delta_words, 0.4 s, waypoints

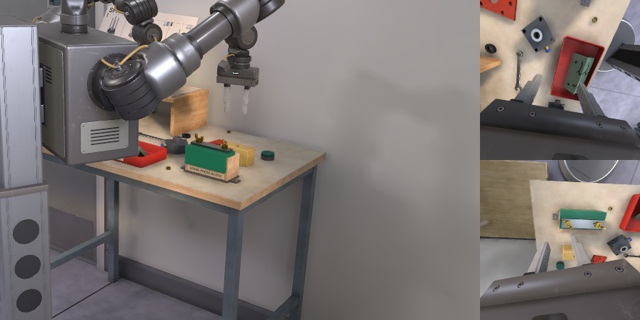R 17 435 1768, 0 100 0, -96 0 26, 41. L -265 474 1960, 0 100 0, -51 0 -86, 70. Base. Camera 649, 2 32 95, 100 -7 0

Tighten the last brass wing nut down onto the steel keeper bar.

done
